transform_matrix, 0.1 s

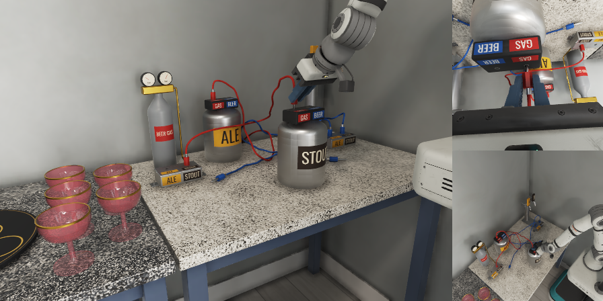R 469 255 248, 70 12 -70, -16 99 1, 16. Camera -240 733 375, 89 -34 -31, -37 -93 -4
matrix: -0.693 -0.158 0.704 0.469 -0.103 0.987 0.120 0.255 -0.714 0.011 -0.700 0.248; gripper: 0.016

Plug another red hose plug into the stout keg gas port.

matrix: -0.720 -0.157 0.676 0.469 -0.110 0.988 0.112 0.255 -0.685 0.007 -0.728 0.228; gripper: 0.000
